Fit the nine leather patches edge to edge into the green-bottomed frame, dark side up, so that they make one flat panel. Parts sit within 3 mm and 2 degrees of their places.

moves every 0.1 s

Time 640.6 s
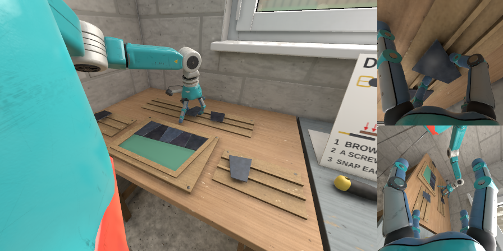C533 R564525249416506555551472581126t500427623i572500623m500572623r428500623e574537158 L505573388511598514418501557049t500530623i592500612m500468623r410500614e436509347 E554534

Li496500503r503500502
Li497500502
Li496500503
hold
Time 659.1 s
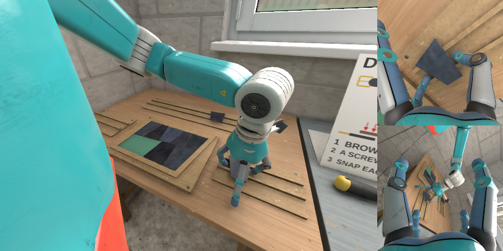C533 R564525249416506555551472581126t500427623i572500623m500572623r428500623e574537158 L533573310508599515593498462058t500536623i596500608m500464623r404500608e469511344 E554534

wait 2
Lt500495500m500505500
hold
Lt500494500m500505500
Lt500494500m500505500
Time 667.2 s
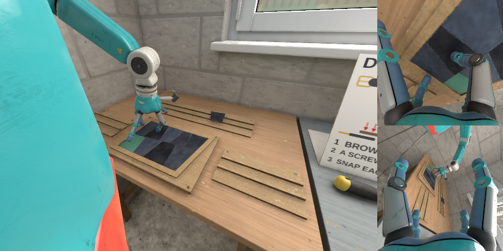C533 R564525249416506555551472581126t500427623i572500623m500572623r428500623e574537158 L466571354492600505588509453054t500533623i596500609m500466624r406500611e414472349 E554534

L498500502
Lt500502500
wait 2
L500499500
L500498499
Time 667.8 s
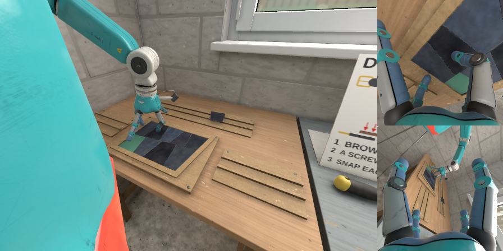C533 R564525249416506555551472581126t500427623i572500623m500572623r428500623e574537158 L466571354492600505588509453056t500535623i596500609m500466624r406500611e413471349 E554534

L500495499
L500492499t500499500
hold
L500497500
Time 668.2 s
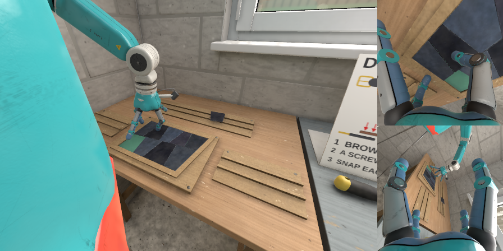C533 R564525249416506555551472581126t500427623i572500623m500572623r428500623e574537158 L466569354492600505588509453055t500534623i596500609m500466624r406500611e413470349 E554534

hold
hold
L505488501503500498500t500504500m500497500
L511479503507498495500
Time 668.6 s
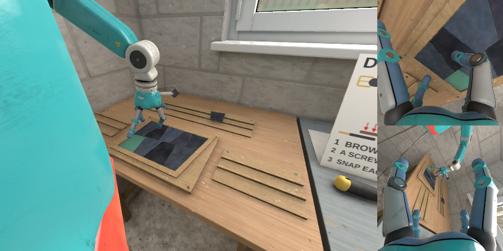C534 R564525249416506555551472581126t500427623i572500623m500572623r428500623e574537158 L468566354494600508588509453058t500536623i596500609m500465624r406500611e413469349 E554534

L522477506514492489500t500503500
L532481509520486483500
L538486510518478479500
L541489511512472477500e507519504
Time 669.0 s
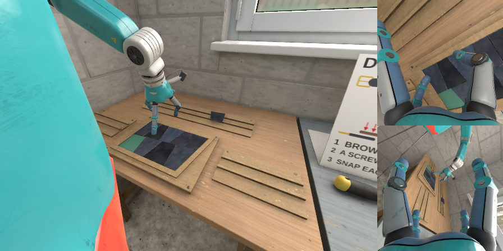C533 R564525249416506555551472581126t500427623i572500623m500572623r428500623e574537158 L482559359513594532597494478061t500538623i596500609m500463624r406500611e413469349 E554534

L540493512504468478500e512522506
L539496512498466479500
L536498511493465481500
L534498510491464482500
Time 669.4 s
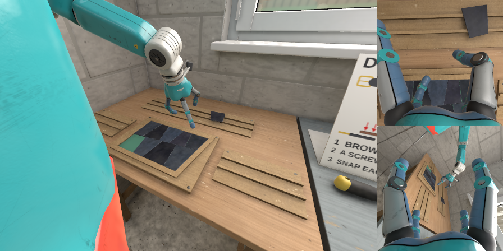C533 R564525249416506555551472581126t500427623i572500623m500572623r428500623e574537158 L498557364522591536590467528061t500538623i596500609m500463624r406500611e419479351 E554534

L530499509490463482500
L527500508490462482500
L523501507489462484500
L521501507489462485500
